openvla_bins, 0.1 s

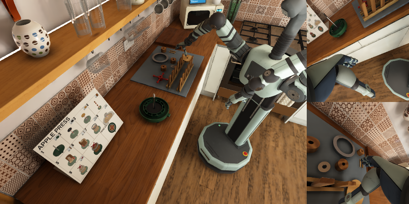R 234 -421 1449, 2 67 74, -56 -61 56, 81, tips 13 -22 96, 17 101 97, 3 101 98, -11 102 95. L 496 8 1029, 39 51 77, 92 -21 -32, 81, tips 13 10 103, 18 -89 104, 3 -89 105, -11 -90 102. Base. Camera 941, -1 -66 -75

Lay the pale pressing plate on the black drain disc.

140 126 143 130 135 134 255 128 128 128 128 128 128 128 128 128 128 128 128 128 128 128 128 128 128 255 128 128 128 128 128 128 128 128 128 128 128 128 128 128 128
